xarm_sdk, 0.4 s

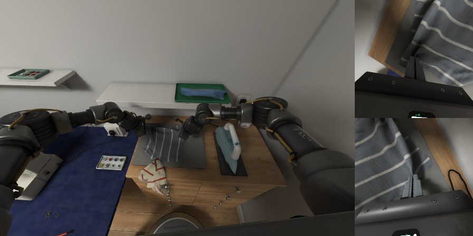R 601 -70 919, 47 25 -85, 83 -44 34, 2. L 632 133 923, 35 -37 -86, -94 -11 -34, 2. Base. Head -5 45. Camera 131 -7 1524, 70 -6 -71, -9 -100 0
right.set_servo_cartesian([601.3, -69.6, 919.1, 158.3, -24.5, 71.7])
right.set_gripper_position(13)
left.set_servo_cartesian([632.1, 133.5, 922.8, -158.6, -22.4, -92.1])
left.set_gripper_position(14)
base.move(0.0, 0.0, 0.0)
head.move(-5.0, 45.1)

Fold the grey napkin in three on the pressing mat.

right.set_servo_cartesian([579.1, -65.7, 954.0, 155.9, -23.6, 74.2])
right.set_gripper_position(22)
left.set_servo_cartesian([610.8, 137.5, 957.2, -156.7, -22.1, -93.3])
left.set_gripper_position(22)
